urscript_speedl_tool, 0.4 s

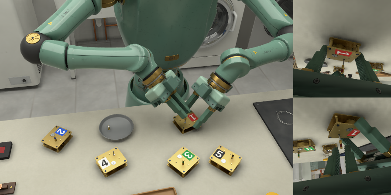R 112 613 610, 66 65 -38, 50 0 87, 12. L 138 654 627, -56 77 -30, 46 -1 -89, 60. Camera 1478, 0 67 74, 100 0 0

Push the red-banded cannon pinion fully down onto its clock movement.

speedl(in_tool([-0.013, 0.001, 0.000, 0.00, 0.00, 0.00]), a=5) # right
rq_move(254) # right
speedl(in_tool([0.000, 0.000, 0.000, 0.00, 0.00, 0.00]), a=5) # left
rq_move(128) # left
